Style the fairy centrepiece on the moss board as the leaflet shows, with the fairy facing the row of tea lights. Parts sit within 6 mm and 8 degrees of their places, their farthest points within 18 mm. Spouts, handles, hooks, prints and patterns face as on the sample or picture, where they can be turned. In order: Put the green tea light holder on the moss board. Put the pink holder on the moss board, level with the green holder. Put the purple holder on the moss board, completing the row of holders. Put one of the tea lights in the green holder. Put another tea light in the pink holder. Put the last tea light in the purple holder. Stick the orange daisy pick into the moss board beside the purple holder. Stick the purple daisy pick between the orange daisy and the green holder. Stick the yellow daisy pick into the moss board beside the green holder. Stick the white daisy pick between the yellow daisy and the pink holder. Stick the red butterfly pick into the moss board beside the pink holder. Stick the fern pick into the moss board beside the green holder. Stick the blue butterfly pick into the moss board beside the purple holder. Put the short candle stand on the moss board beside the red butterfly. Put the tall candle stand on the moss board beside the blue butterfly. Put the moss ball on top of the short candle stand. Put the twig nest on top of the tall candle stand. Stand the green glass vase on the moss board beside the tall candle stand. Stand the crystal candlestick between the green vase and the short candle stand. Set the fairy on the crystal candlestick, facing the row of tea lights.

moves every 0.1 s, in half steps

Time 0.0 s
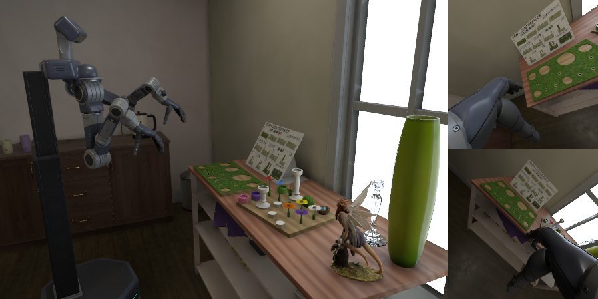C514 R412594605500600500585500553096t515488623i521606624m504606625r487607622l472604602e351602610 L427577705500600500415500447096t515512623i521394624m504394625r487393622l472396602e351556740

R497498500 L497498500
L488496507
L473494518
L457492530500500497500
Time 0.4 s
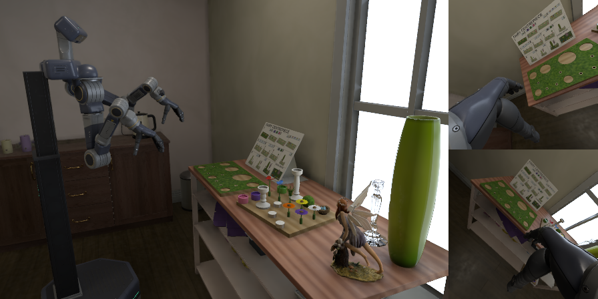C514 R412594605500600500585500553096t515488623i521606624m504606625r487607622l472604602e351602610 L424576707500600500415500447096t515512623i521394624m504394625r487393622l472396602e350557742

L441488542502502496500
L428484551504504492500
L419484558506504491500e428522554
L414484562506504491500e417520552
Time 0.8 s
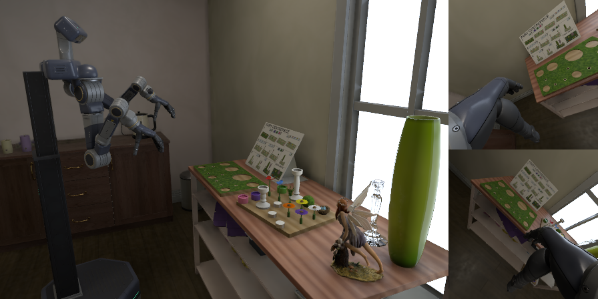C514 R412594605500600500585500553096t515488623i521606624m504606625r487607622l472604602e351602610 L408573719507600503414508450096t515512623i521394624m504394625r487393622l472396602e337562752

L411484562506504491500e409524546
L411482562507504490500e402526539
L413482560507504490500e396528528
L413484560507504490500e389530516
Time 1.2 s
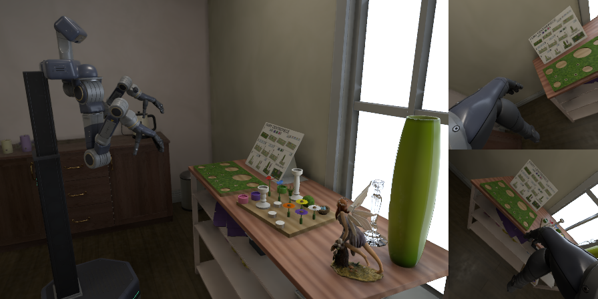C514 R412594605500600500585500553096t515488623i521606624m504606625r487607622l472604602e351602610 L390569733516598508413518453096t515512623i521394624m504394625r487393622l472396602e315568760

L413484560504504489500e381532504
L413482560504504489500e377532490
L414482562507504490500e377534472
L414484562507504490500e380536453
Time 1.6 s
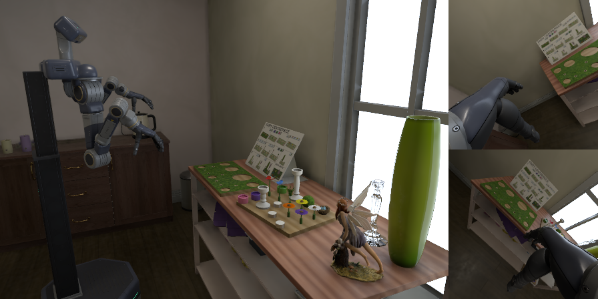C514 R412594605500600500585500553096t515488623i521606624m504606625r487607622l472604602e351602610 L371566747525596512414527457096t515512623i521394624m504394625r487393622l472396602e288575758

L414484562506504491500e388538437
R499500498 L420484557506502491500e410530433
L430486550504502492500e436522441
L444490539e457512462
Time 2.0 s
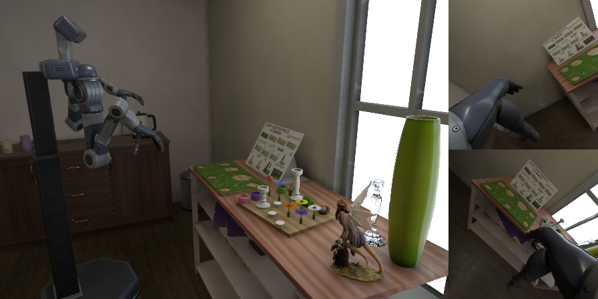C514 R412594605500600500585500553096t515488623i521606624m504606625r487607622l472604602e351602610 L355563759532594514415535460096t515512623i521394624m504394625r487393622l472396602e267582743

L460492527
L476494515
L489498506
hold
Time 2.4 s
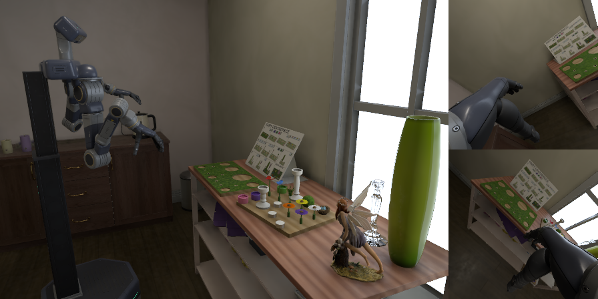C514 R412594605500600500585500553096t515488623i521606624m504606625r487607622l472604602e351602610 L351562762531594514415534460096t515512623i521394624m504394625r487393622l472396602e264583741

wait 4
L498498497
hold
hold
hold
B502500498
B509498492
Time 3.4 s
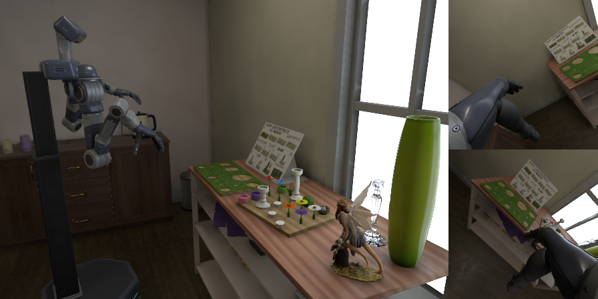C514 R412594605500600500585500552096t515488623i521606624m504606625r487607622l472604602e351602610 L351562762531594514415534460096t515512623i521394624m504394625r487393622l472396602e264583741

B517497483
B526495475
B534493468
B541491461
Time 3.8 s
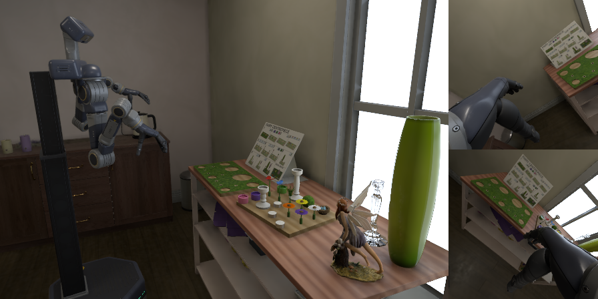C514 R418594601500600500589500546096t515488623i521606624m504606625r487607622l472604602e359602610 L369561762532594512412535466096t515512623i521394624m504394625r487393622l472396602e281583747

B546490455
B551489451
B555488447
B558487444
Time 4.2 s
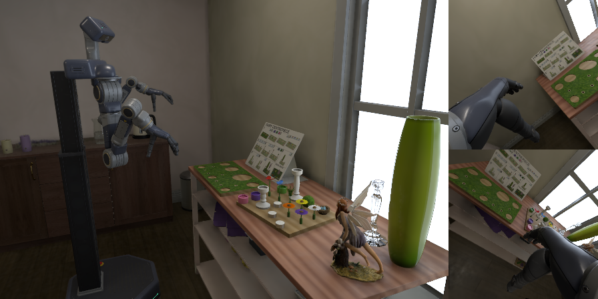C514 R432594592500600500595500532096t515488623i521606624m504606625r487607622l472604602e375602610 L408562758534594507408534480096t515512623i521394624m504394625r487393622l472396602e318583757

B559486442
B560486442
B559486442
L496498495502500499500 B557487444
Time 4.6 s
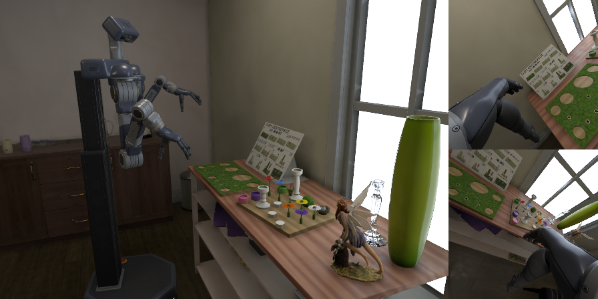C514 R447594578500600500599500515096t515488623i521606624m504606625r487607622l472604602e393602606 L453562746534594501406534497096t515512623i521394624m504394625r487393622l472396602e364583760

B554488447
B550489452
B545490457
B538492463
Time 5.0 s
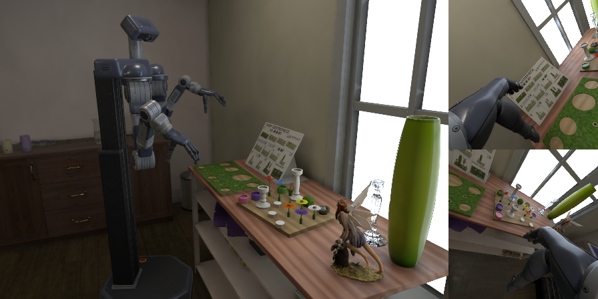C514 R458594564500600500600500500096t515488623i521606624m504606625r487607622l472604602e408602600 L488562729534594496407534511096t515512623i521394624m504394625r487393622l472396602e402583757

B531494470
B523496477
B515497485
B507499493
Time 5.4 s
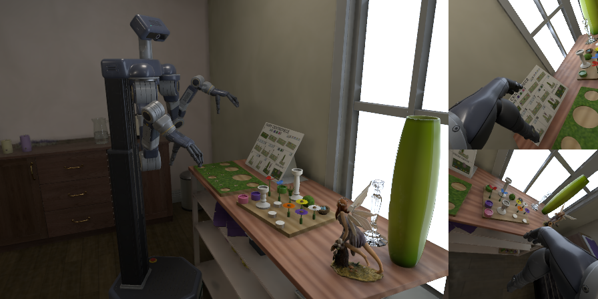C514 R461594556500600500600500492096t515488623i521606624m504606625r487607622l472604602e415602596 L504562718534594493408534518096t515512623i521394624m504394625r487393622l472396602e421583753

hold
hold
hold
hold
